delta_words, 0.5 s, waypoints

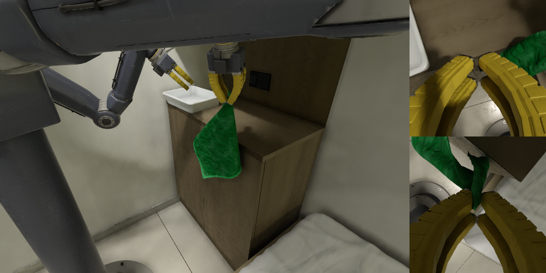R 72 193 601, 12 96 25, 90 0 -43, 0. L -70 196 816, 64 72 27, 38 0 -92, 4. Camera 1260, -1 47 88, 100 2 0

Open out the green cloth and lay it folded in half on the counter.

R right 0 open 1 L right 0 tipaway 0 close 4
